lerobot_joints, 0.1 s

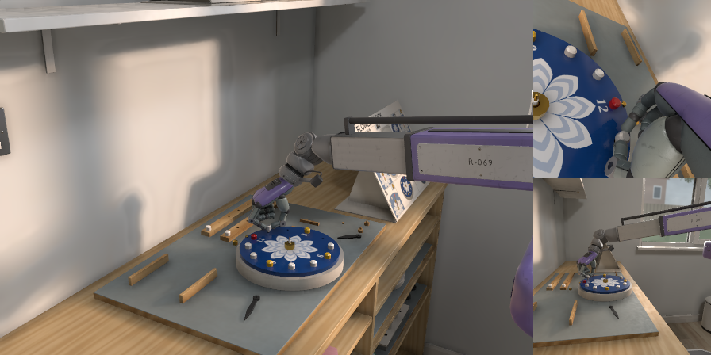R joints 15 79 186 37 -66 -76, 743 -75 61, 0 0 -100, 65 76 0, 0, tips 18 34 104, 18 61 104, 6 34 82, -8 30 73, -18 31 66. Torso joints 692. Base. Camera 69 958 650, 52 -79 -34, -83 -55 1
{"j1.pos": 15.1, "j2.pos": 78.7, "j3.pos": 186.1, "j4.pos": 36.7, "j5.pos": -65.8, "j6.pos": -76.0, "grip.pos": 0, "thumb_x.pos": 17.5, "thumb_y.pos": 34.4, "thumb_z.pos": 103.9, "index_x.pos": 18.5, "index_y.pos": 61.2, "index_z.pos": 104.2, "middle_x.pos": 6.3, "middle_y.pos": 34.3, "middle_z.pos": 81.6, "ring_x.pos": -8.1, "ring_y.pos": 30.0, "ring_z.pos": 73.3, "little_x.pos": -17.6, "little_y.pos": 31.0, "little_z.pos": 65.7, "t1.pos": 692.4, "forward.pos": 0.0, "left.pos": 0.0, "turn_left.pos": 0.0}

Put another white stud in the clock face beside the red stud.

{"j1.pos": 15.1, "j2.pos": 78.4, "j3.pos": 186.5, "j4.pos": 36.8, "j5.pos": -65.5, "j6.pos": -76.3, "grip.pos": 0, "thumb_x.pos": 17.5, "thumb_y.pos": 35.5, "thumb_z.pos": 102.8, "index_x.pos": 19.1, "index_y.pos": 60.0, "index_z.pos": 104.2, "middle_x.pos": 6.2, "middle_y.pos": 34.4, "middle_z.pos": 81.7, "ring_x.pos": -8.5, "ring_y.pos": 30.0, "ring_z.pos": 72.9, "little_x.pos": -17.0, "little_y.pos": 31.2, "little_z.pos": 66.4, "t1.pos": 692.4, "forward.pos": -0.1, "left.pos": 0.0, "turn_left.pos": 0.0}
